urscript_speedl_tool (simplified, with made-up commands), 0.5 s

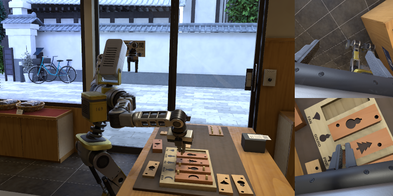R 170 465 1154, 18 85 49, 94 -1 -33, 9. L -121 183 2176, 0 100 0, 55 0 -83, 110. Base. Camera 1403, 0 19 98, 100 -2 0

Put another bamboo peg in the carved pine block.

right: speedl(in_tool([-0.005, -0.001, 0.002, 0.00, 0.01, 0.00]), a=5)
right: rq_move(255)
left: speedl(in_tool([0.000, 0.000, 0.000, 0.00, 0.00, 0.00]), a=5)
left: rq_move(0)
set_base([0.000, 0.000, 0.000])
